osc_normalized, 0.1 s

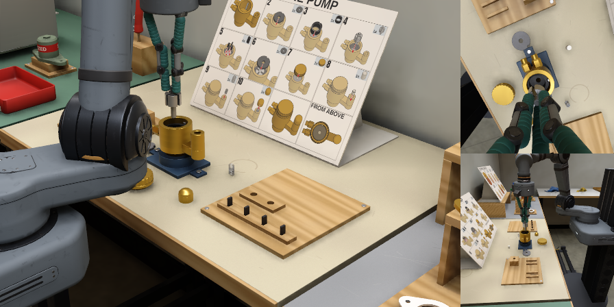R 469 125 161, 0 0 -100, 94 35 0, 9. Camera -300 -847 633, 61 65 -44, 73 -69 -1

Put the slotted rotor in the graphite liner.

[-0.004, -0.005, -0.002, 0.000, 0.000, 0.000, 0.90]
